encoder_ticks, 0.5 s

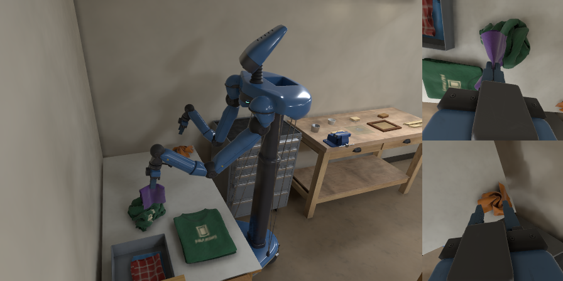R joints 44 11 123 1 -112 -38, 404 -527 234, 29 -25 -92, -12 -97 23, 44. L joints -3 39 84 0 -113 7, 663 180 264, 18 -1 -98, 7 -100 2, 6. Torso joints 749. Base. Camera 667 1410 1206, -23 -85 -48, -97 24 3
2543,2179,3453,2054,771,1612,44,2016,2497,3008,2052,757,2130,6,749,0,0,2048

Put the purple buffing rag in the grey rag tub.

2542,2179,3453,2053,772,1613,44,2017,2498,3007,2052,758,2131,4,749,2,123,2050
